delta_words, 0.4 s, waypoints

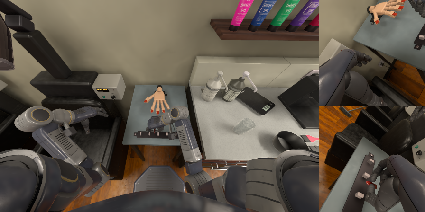R -30 618 251, -4 100 -1, -100 -3 8, 0, tips 17 35 106, 19 56 108, 7 45 63, -10 43 56, -22 41 51. L -328 510 254, 0 100 0, -52 0 -86, 96, tips 15 12 123, 21 -106 124, 4 -106 125, -12 -107 122, -28 -104 102. Base. Head 0 54. Camera 662, 0 81 58, 100 0 0

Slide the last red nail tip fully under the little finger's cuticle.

R right 81 up 24 away 94 tipnear 3 ccw 19 tipleft 5t501506497i500496498m500500500r500500500l501499501 L right 0 B500500500 E500500
